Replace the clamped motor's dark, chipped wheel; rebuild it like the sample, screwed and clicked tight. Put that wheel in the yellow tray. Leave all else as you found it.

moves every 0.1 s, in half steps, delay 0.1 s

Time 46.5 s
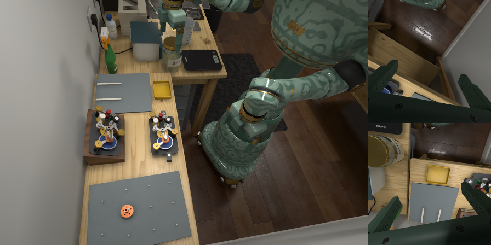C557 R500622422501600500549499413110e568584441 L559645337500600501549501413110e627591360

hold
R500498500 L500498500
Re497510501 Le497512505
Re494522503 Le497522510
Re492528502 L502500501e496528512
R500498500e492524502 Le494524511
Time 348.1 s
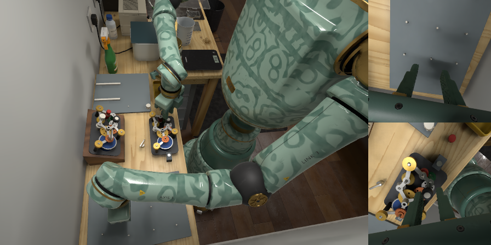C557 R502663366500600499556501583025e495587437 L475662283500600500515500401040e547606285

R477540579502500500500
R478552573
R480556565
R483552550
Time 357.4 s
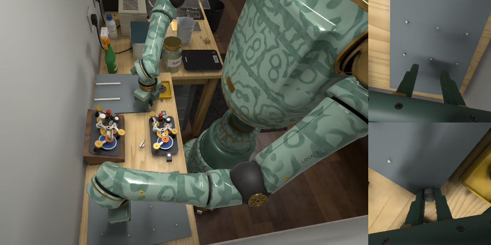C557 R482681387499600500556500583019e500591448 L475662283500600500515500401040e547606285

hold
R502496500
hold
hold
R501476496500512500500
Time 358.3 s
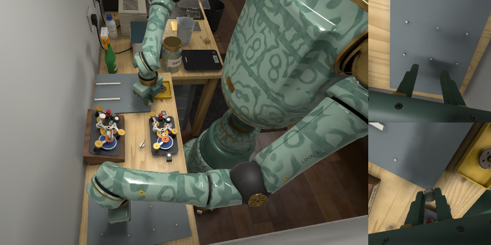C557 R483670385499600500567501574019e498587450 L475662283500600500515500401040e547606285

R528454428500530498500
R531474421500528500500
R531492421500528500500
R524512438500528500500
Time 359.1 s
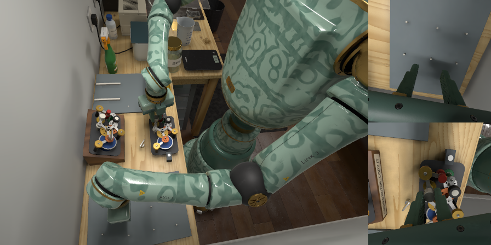C557 R491664361500600500590500544019e496588430 L475662283500600500515500401040e547606285

R502500502
hold
R500508500
R500514500
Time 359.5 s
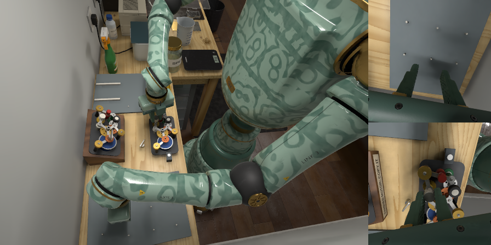C557 R492664361500600500590500543019e496588430 L475662283500600500515500401040e547606285

R500518500
R500516500
R502514500
R502512500
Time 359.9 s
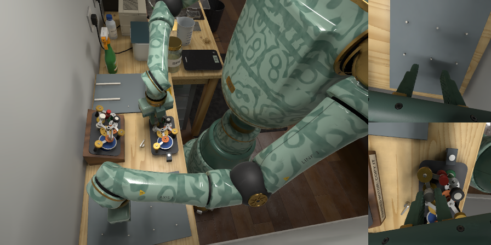C557 R491668361500600500590500543019e497590429 L475662283500600500515500401040e547606285

R502512500
R502516500
R502518502
R502522502
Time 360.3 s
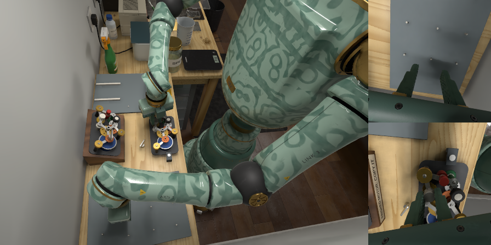C557 R491668361500600500590500543019e497590429 L475662283500600500515500401040e547606285

hold
hold
hold
R502514502
R502508502
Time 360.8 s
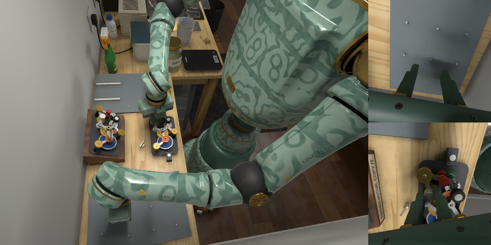C557 R491669361500600500590500543019e497591429 L475662283500600500515500401040e547606285

R502502502
R502496502
hold
hold
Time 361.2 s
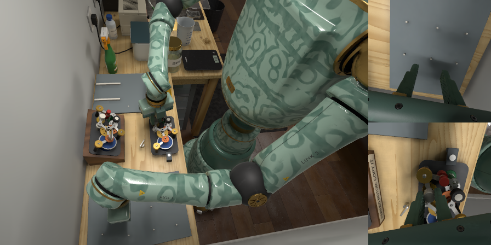C557 R491669361500600500590500543019e497591429 L475662283500600500515500401040e547606285

R502498500
hold
hold
hold
R502498500500500500500
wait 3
R502498500500500500510
hold
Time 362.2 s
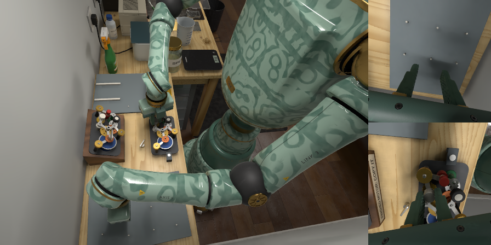C557 R491669361500600500590500543019e497591429 L475662283500600500515500401040e547606285

hold
hold
hold
R500486502
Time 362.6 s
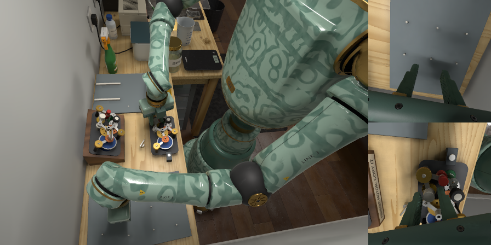C557 R492669361500600500590500543029e497591429 L475662283500600500515500401040e547606285

R500464502500500500491
R489460483500520500500
R473478455500552498500
R460506430500574498500
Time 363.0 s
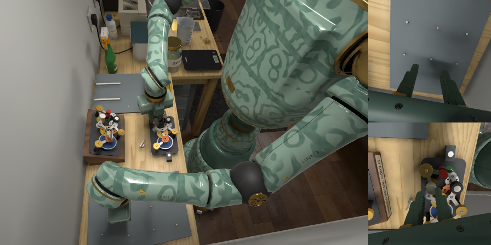C557 R490663358500600500594500534020e496588429 L475662283500600500515500401040e547606285

R456534421500580498500
R462548430500582500500
R472550449500582500500
R484536472498560502500
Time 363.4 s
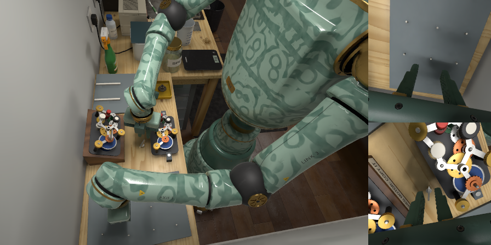C557 R481670344501600501597500477020e500590410 L475662283500600500515500401040e547606285

R494516491498528502500
R498504500500508502500
hold
hold
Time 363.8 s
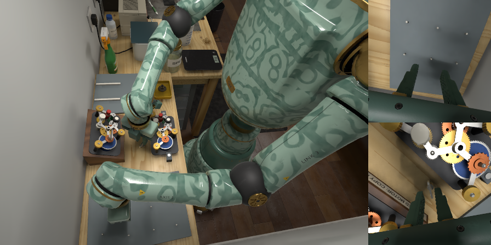C557 R479673341500600500591500458020e504591404 L475662283500600500515500401040e547606285

hold
R502508500
R502518500
R502524498
R502524498
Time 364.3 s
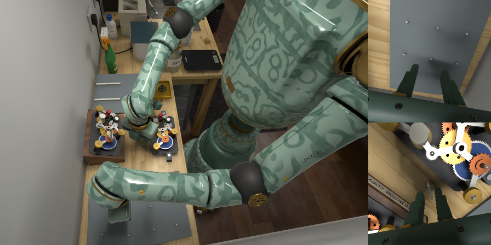C557 R480675341500600500591500457020e505592403 L475662283500600500515500401040e547606285

R502518500
R502510502
R500504500
hold
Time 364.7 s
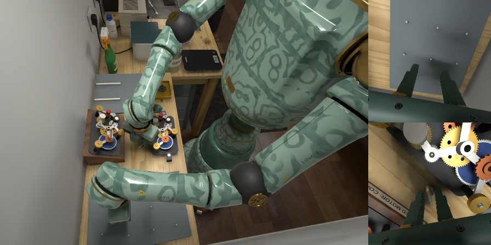C557 R480679341500600500591500458020e507593401 L475662283500600500515500401040e547606285

hold
hold
R500500500500500500480
hold
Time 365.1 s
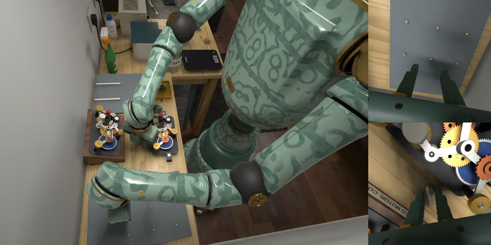C557 R480679341500600500591500458020e507593401 L475662283500600500515500401040e547606285

hold
hold
R502494500
R502488502
R500486502
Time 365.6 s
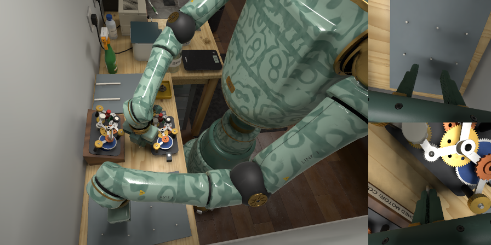C557 R480679341500600500591500458003e507593401 L475662283500600500515500401040e547606285

hold
R500496500
hold
hold
R502490500500452500500
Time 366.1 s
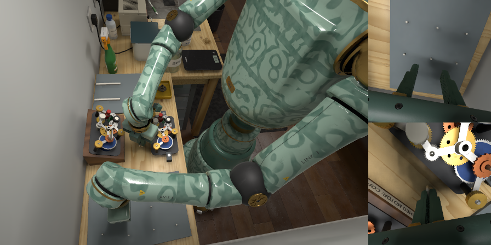C557 R480677341500600500591500458003e506593402 L475662283500600500515500401040e547606285

R504478501500404500500
R508468500500382502500e479486520
R512464501500382502500e477482520
R516466501500382500500e479484520
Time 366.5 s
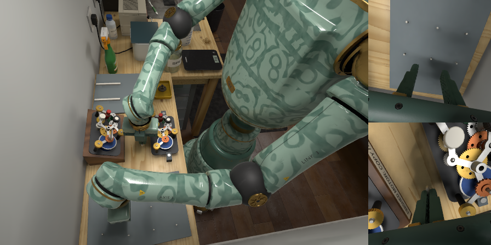C557 R481673341500600500599500511003e504591404 L475662283500600500515500401040e547606285

R520466500500382500500e484488517
R524468503502382500500e486490516
R524468501502382500500e489488514
R526472502500382500500e489490512
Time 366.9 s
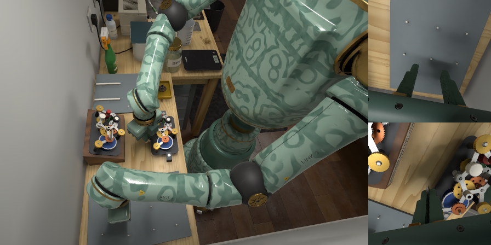C557 R484666341500600500557500582003e500588408 L475662283500600500515500401040e547606285

R529474500500380500500e489490512
R530476502500380502500
R532478503502382502500
R535480501502382500500
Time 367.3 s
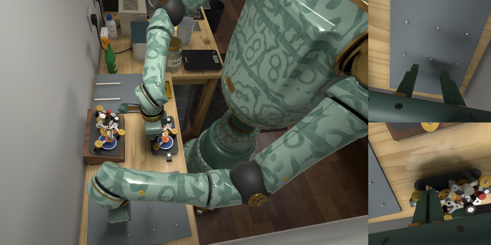C557 R490661342500600500474500597003e498586411 L475662283500600500515500401040e547606285

R535482501502382500500
R536488502500380500500
R535496501500380500500
R526506502500382500500
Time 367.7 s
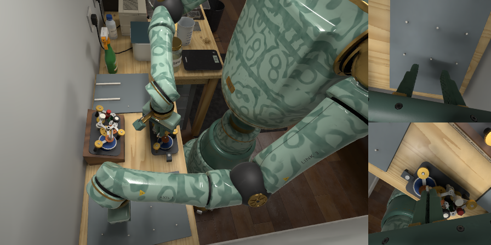C557 R497657342500600500410500544003e497586412 L475662283500600500515500401040e547606285

R516512501500390500500
R508510502500428500500
hold
hold
